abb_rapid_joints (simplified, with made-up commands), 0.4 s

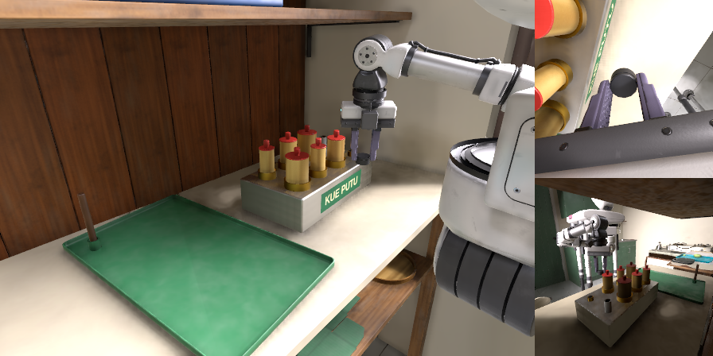R joints 89 101 -73 107 101 -101 -115, 630 -269 152, 6 -6 -100, -70 -72 0, 31. Torso joints 527. Base. Camera 154 345 420, 75 -53 -40, -59 -81 -3
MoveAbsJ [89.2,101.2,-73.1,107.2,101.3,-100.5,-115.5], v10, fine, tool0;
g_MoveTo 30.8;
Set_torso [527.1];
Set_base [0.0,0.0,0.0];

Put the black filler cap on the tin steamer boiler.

MoveAbsJ [80.5,101.4,-77.5,83.8,97.9,-102.0,-130.3], v300, fine, tool0;
g_MoveTo 0.4;
